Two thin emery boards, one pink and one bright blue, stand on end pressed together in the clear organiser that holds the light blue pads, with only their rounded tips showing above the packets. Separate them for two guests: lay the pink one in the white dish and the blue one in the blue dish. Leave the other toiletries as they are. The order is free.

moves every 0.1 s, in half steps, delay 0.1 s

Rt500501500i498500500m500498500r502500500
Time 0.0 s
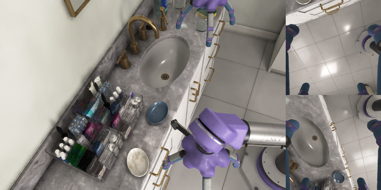C557 R547685449500600500499500400195t500390679i609500679m500609679r391500679 L526701308500600500501500600195t500610679i610500679m500390679r390500679

Rt500506501i491500502m500491502r509500502
Rt500531508i488500503m500480505r520500505
Rt500531508i487500503m500480505r520500505
Rt500531506i489500502m500480504r520500504
Rt500531502i491500501m500480503r520500503
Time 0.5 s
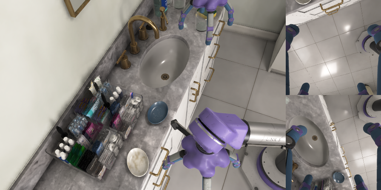C557 R547685449500600500499500400160t500414686i599500681m500594683r406500683 L526701308500600500501500600195t500610679i610500679m500390679r390500679

Rt500531499i493500500m500480501r520500501
Rt500531497i494500500m500480501r520500501
Rt500529494i494500499m500480499r520500499
Rt500524492i494500499m500480498r520500498
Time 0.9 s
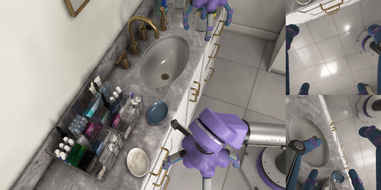C557 R547685449500600500499500400099t500451686i589500682m500570685r430500685 L526701308500600500501500600195t500610679i610500679m500390679r390500679

Rt500515494i494500499m500481497r519500497
Ri494500499m500483498r519500496
Ri494500498m500486498r519500495
Ri494500498m500487498r518500494
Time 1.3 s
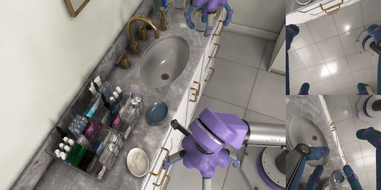C557 R547685449500600500499500400054t500475679i581500681m500548683r452500683 L526701308500600500501500600195t500610679i610500679m500390679r390500679

Ri494500498m500487497r518500493
R496504495496500499500i495500499m500487497r517500492
R488508489489500499500m500488498r517500492
R481514481482498502500r516500491
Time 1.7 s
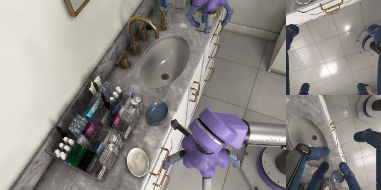C557 R547685449500600499499499400038t500475679i574500679m500533680r474500675 L526701308500600500501500600195t500610679i610500679m500390679r390500679

R475518475475498502500r515500490
R469522468467500502500r515500489
R461522464463502504500r514500489
R455524460459502505500r513500488
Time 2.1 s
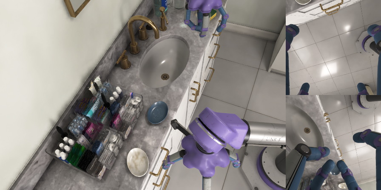C557 R542689443499598482500482402030t500475679i572500679m500525679r493500664 L526701307500600500501500600195t500610679i610500679m500390679r390500679

R453524459458504505500r513500488
R450522457456506506500r512500487
R447520460456508506500r511500487
R447518467458510507500r510500486
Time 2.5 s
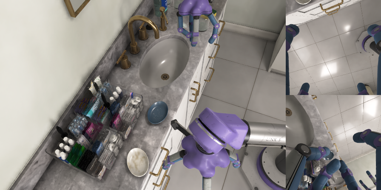C557 R532693433496588453499453412030t500475679i572500679m500525679r508500650 L526701308500600500501500600195t500610679i610500679m500390679r390500679

R448516471460512507500r509500486
R453514478464512505500r509500485
R456514483470512505500r508500485
R464512486476510504500r507500485
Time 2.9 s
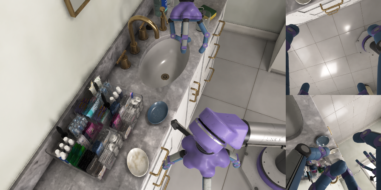C557 R522696426489570430495429430030t500475679i572500679m500525679r520500633 L526701308500600500501500600195t500610679i610500679m500390679r390500679

R476508491482508504500r504500488
R484504495490506503500r502500490
R493502498
Rr500500496
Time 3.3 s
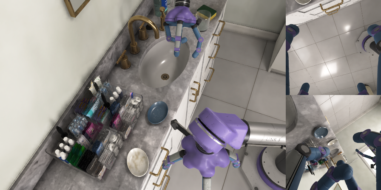C557 R516698424483560422493420440030t500475679i572500679m500525679r526500617 L526701308500600500501500600195t500610679i610500679m500390679r390500679

hold
hold
R477506493484510507500
R454512488468522517500
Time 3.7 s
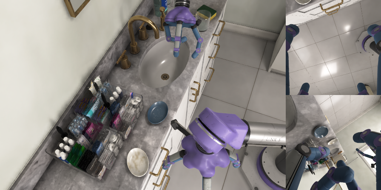C557 R515698424481559421493419441030t500475679i572500679m500525679r526500613 L526701308500600500501500600195t500610679i610500679m500390679r390500679

R446516488462530519500
R449516487464534518500
R453516486463538514500
R458516486459544511500
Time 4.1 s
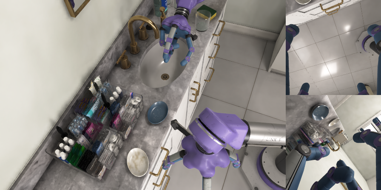C557 R504700420458534416494406466030t500475679i572500679m500525679r526500613 L526701307500600500501500600195t500610679i610500679m500390679r390500679

R462516485455548504500
R466518486453550498500
R468516485451548493500
R472514484452546488500
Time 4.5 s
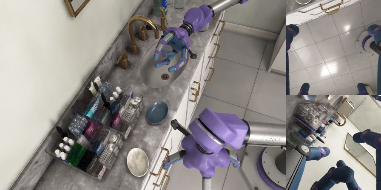C557 R495702418431507428489401500030t500475679i572500679m500525679r526500613 L526701308500600500501500600195t500610679i610500679m500390679r390500679

R474510483455544483500
R475510483458542480500
R476508485463536478500
R478508484472528478500
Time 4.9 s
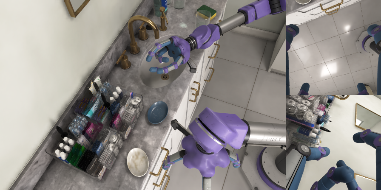C557 R489704416412498452483408536030t500475679i572500679m500525679r526500613 L526701308500600500501500600195t500610679i610500679m500390679r390500679

R476508485476524472500
R472506484479524467500
R469506483483522461500
R469508483488516458500
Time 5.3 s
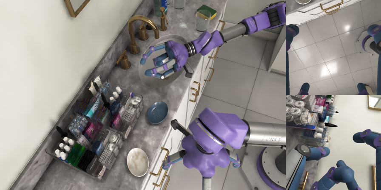C557 R483706413406511468472421555030t500475679i572500679m500525679r526500613 L526701308500600500501500600195t500610679i610500679m500390679r390500679

R467510483491508454500
R467510481495502451500
R467510481498496448500
R465512482500490448500
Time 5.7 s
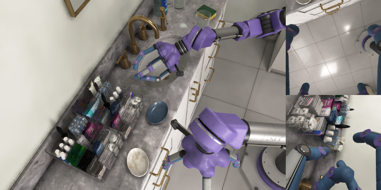C557 R476710409413540471451437561030t500475679i572500679m500525679r526500613 L526701308500600500501500600195t500610679i610500679m500390679r390500679

R466512486498486448500
R470510485495482451500
R475508487492482456500
R479510488491484461500
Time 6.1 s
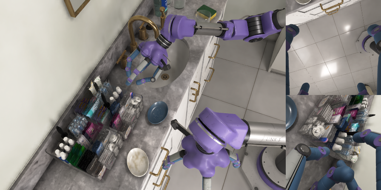C557 R470713406436566461426461555030t500475679i572500679m500525679r526500613 L526701308500600500501500600195t500610679i610500679m500390679r390500679

R482510491490486463500
R483508493489488468500
R485508494488490470500
R490508495487492473500
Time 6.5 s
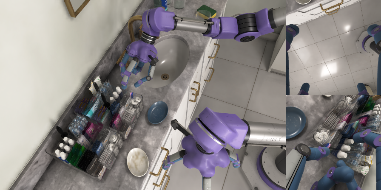C557 R467715403459576450414486548030t500475679i572500679m500525679r526500613 L526701308500600500501500600195t500610679i610500679m500390679r390500679

R493504498491496480500
R497502499
hold
hold
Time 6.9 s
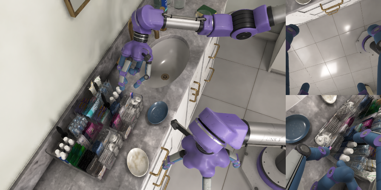C557 R466716402470577444411499546030t500475679i572500679m500525679r526500613 L526701308500600500501500600195t500610679i610500679m500390679r390500679

Rt500503500m500498500
Rt500510500m500493500
hold
hold
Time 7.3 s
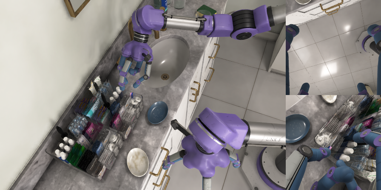C557 R466716402470578445411499546021t500481679i572500679m500522680r526500613 L526701308500600500501500600195t500610679i610500679m500390679r390500679

Rm500497499
hold
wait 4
R500510487
R498518473
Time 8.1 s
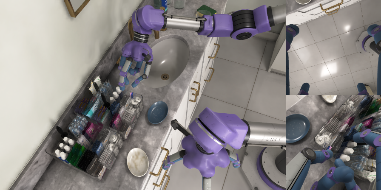C557 R466716402470578445411498547013t500485679i572500679m500517679r526500613 L526701308500600500501500600195t500610679i610500679m500390679r390500679

R498524469500498500500
R497524478
R498524486
R498520492
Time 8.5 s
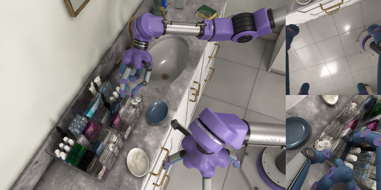C557 R466721397470578444411499546013t500485679i572500679m500517679r526500613 L526701308500600500501500600195t500610679i610500679m500390679r390500679

R499514496
R500512500
R500506500
hold
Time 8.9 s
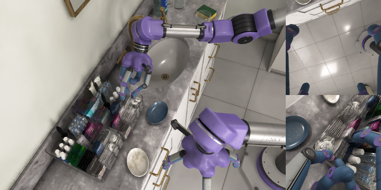C557 R466724396470578444411499546013t500485679i572500679m500517679r526500613 L526701308500600500501500600195t500610679i610500679m500390679r390500679

hold
Rt500502500m500498500
hold
Rt500502500
Rt500502500
Rt500501500m500498500
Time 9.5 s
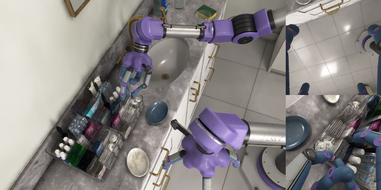C557 R466724396470578444411498546009t500487679i572500679m500516679r526500613 L526701308500600500501500600195t500610679i610500679m500390679r390500679

hold
hold
Rm500498500
hold
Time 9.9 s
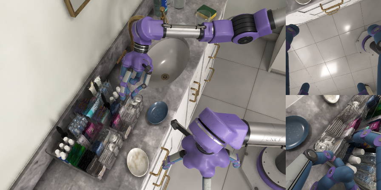C557 R466724396470578444411498546007t500488679i572500679m500514679r526500613 L526701308500600500501500600195t500610679i610500679m500390679r390500679

hold
Rm500499500
hold
hold
hold
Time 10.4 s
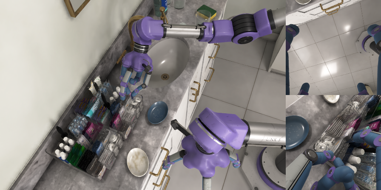C557 R466724396470578444411498546005t500488679i572500679m500513679r526500613 L526701308500600500501500600195t500610679i610500679m500390679r390500679

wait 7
R500498500
R500496500
R500494500
R500494500
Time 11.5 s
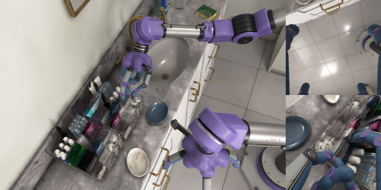C557 R466724396470578444411498546005t500488679i572500679m500513679r526500613 L526701308500600500501500600195t500610679i610500679m500390679r390500679

R500492500
R500488500
R500486500
hold
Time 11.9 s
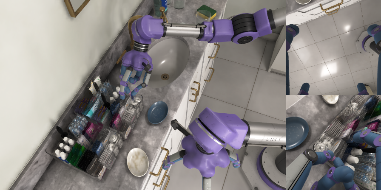C557 R466722396470578444411498546005t500488679i572500679m500513679r526500613 L526701308500600500501500600195t500610679i610500679m500390679r390500679

hold
hold
hold
hold
R500496500
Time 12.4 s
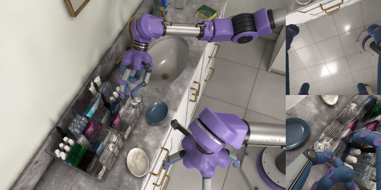C557 R466721396470578444411498546005t500488679i572500679m500513679r526500613 L526701308500600500501500600195t500610679i610500679m500390679r390500679

R502492499
R502482499
R500474500
R500460500
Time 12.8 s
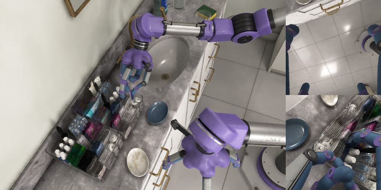C557 R466719396470578445411498546005t500488679i572500679m500513679r526500613 L526701308500600500501500600195t500610679i610500679m500390679r390500679

R502450499
R502438499
R500436500
R500440500
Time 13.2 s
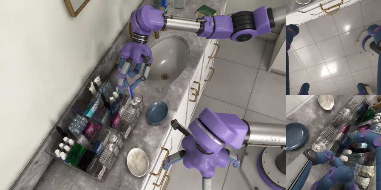C557 R466709396470578445411498546005t500488679i572500679m500513679r526500613 L526701308500600500501500600195t500610679i610500679m500390679r390500679

R502446499
R502460499
R500472500
hold
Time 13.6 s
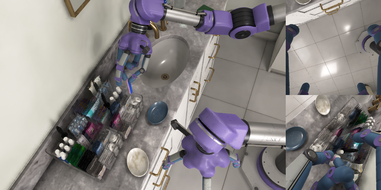C557 R466698396470578445411498546005t500488679i572500679m500513679r526500613 L526701308500600500501500600195t500610679i610500679m500390679r390500679

hold
R500500500
hold
hold
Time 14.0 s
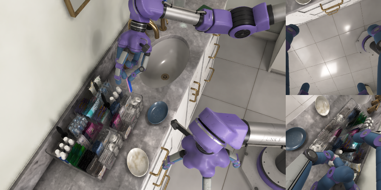C557 R466696396470578445411498546005t500488679i572500679m500513679r526500613 L526701308500600500501500600195t500610679i610500679m500390679r390500679

hold
hold
hold
R514496491
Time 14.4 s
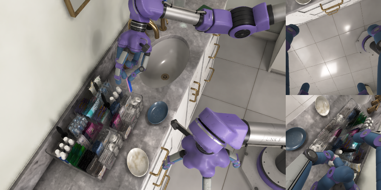C557 R466696396470578444411498546005t500488679i572500679m500513679r526500613 L526701308500600500501500600195t500610679i610500679m500390679r390500679

R529490484
R544486475500502500500
R553486468
R562494459499502498500
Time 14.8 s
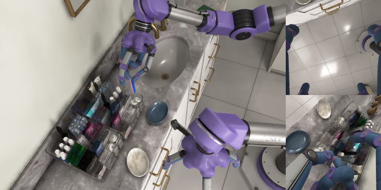C557 R472694393469578445412498547005t500488679i572500679m500513679r526500613 L526701308500600500501500600195t500610679i610500679m500390679r390500679

R564506452499504498500
R559530449497504499500
R547556451497504499500
R528576457499504496500
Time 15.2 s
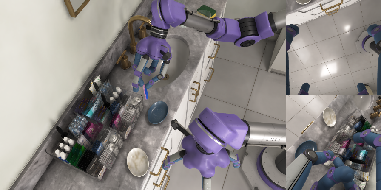C557 R485695384467577446413498549005t500488679i572500679m500513679r526500613 L526701307500600500501500600195t500610679i610500679m500390679r390500679

R514580466
R505570477
R500554487498502501500
R498538492
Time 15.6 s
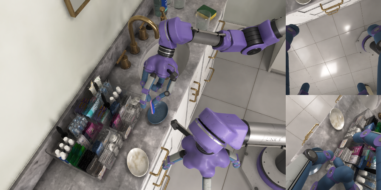C557 R489711376468578446414500551005t500488679i572500679m500513679r526500613 L526701307500600500501500600195t500610679i610500679m500390679r390500679

R499524496500500500500
R499512498
hold
hold
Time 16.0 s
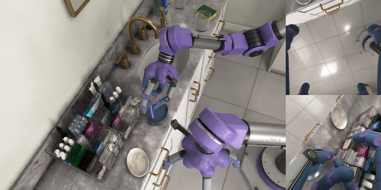C557 R489717375467577446414500551005t500488679i572500679m500513679r526500613 L526701308500600500501500600195t500610679i610500679m500390679r390500679

hold
hold
hold
hold
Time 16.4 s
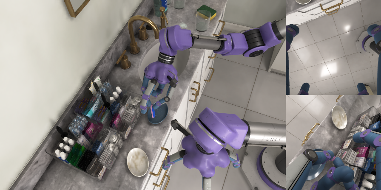C557 R489717375467577446414500551005t500488679i572500679m500513679r526500613 L526701308500600500501500600195t500610679i610500679m500390679r390500679

hold
hold
hold
hold
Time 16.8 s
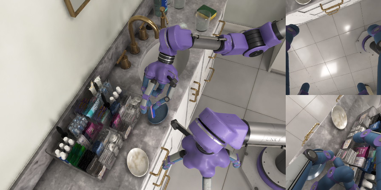C557 R489717375467577446414500551005t500488679i572500679m500513679r526500613 L526701308500600500501500600195t500610679i610500679m500390679r390500679

hold
R500512500
R499524503
R499528503
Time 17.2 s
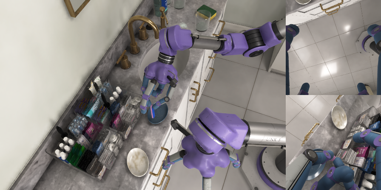C557 R488718375467577446414500551005t500488679i572500679m500513679r526500613 L526701308500600500501500600195t500610679i610500679m500390679r390500679

R501524502
R502520499
R500516500
R500512500
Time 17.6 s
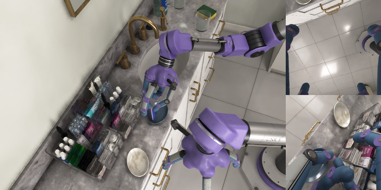C557 R489723375467577446414500551005t500488679i572500679m500513679r526500613 L526701308500600500501500600195t500610679i610500679m500390679r390500679

R500508500
R501504504502500499500
R504500507
R508500512502500499500
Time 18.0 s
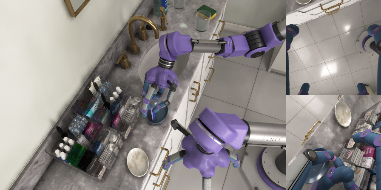C557 R489725376467578446414500551005t500488679i572500679m500513679r526500613 L526701308500600500501500600195t500610679i610500679m500390679r390500679

R509500516
R512502523504496499500
R515506527506494498500
R518510530506492500500
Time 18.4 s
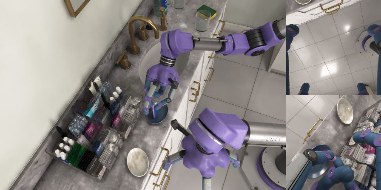C557 R491725379468579447414499551005t500488679i572500679m500513679r526500613 L526701308500600500501500600195t500610679i610500679m500390679r390500679

R519512532507490502500
R519514532510488505500
R518518530513486508500
R517522526515488514500
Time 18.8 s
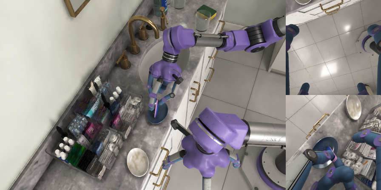C557 R495728386470581450411495544005t500488679i572500679m500513679r526500613 L526701308500600500501500600195t500610679i610500679m500390679r390500679

R516524524516490516500
R516524522516490518500
R513524519515492520500
R511526515516496522500
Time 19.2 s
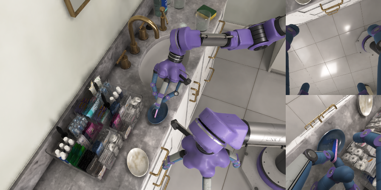C557 R498732391465583457409480535005t500488679i572500679m500513679r526500613 L526701308500600500501500600195t500610679i610500679m500390679r390500679

R510524511516500522500
R509520508513502521500
R508518506510502518500
R506514504509502514500
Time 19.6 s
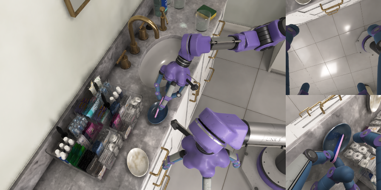C557 R500737394452581465413462531005t500488679i572500679m500513679r526500613 L526701307500600500501500600195t500610679i610500679m500390679r390500679

R503510503508502510500
R501504502504502507500
R500502500
hold
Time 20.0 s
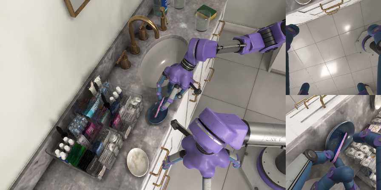C557 R500739395445578470417453530005t500488679i572500679m500513679r526500613 L526701307500600500501500600195t500610679i610500679m500390679r390500679

hold
hold
R499500496
R496502495
R495502491
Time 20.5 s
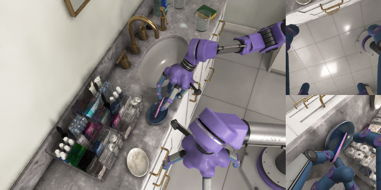C557 R500739395445578470417453530005t500488679i572500679m500513679r526500613 L526701308500600500501500600195t500610679i610500679m500390679r390500679

R492502490
R492500490
R495500491
hold
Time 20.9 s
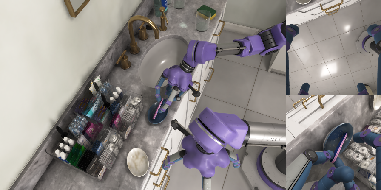C557 R499740393445578470417453530005t500488679i572500679m500513679r526500613 L526701308500600500501500600195t500610679i610500679m500390679r390500679

hold
hold
Rt500498500m500502500
hold
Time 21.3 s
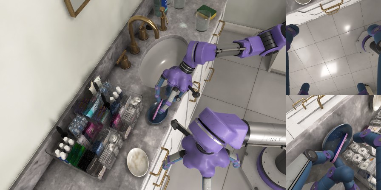C557 R498740393445578470417453530005t500488679i572500679m500513679r526500613 L526701308500600500501500600195t500610679i610500679m500390679r390500679

hold
Rt500498500
Rm500502500
hold
Rt500498500
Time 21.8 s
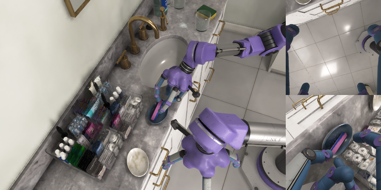C557 R498740393445578470417453530011t500485679i572500679m500515679r526500613 L526701308500600500501500600195t500610679i610500679m500390679r390500679

Rm500502500
hold
Rt500498500
Rm500502500
Rt500498500
R497500499499500498500t500498500
R491492492496500493500m500502500
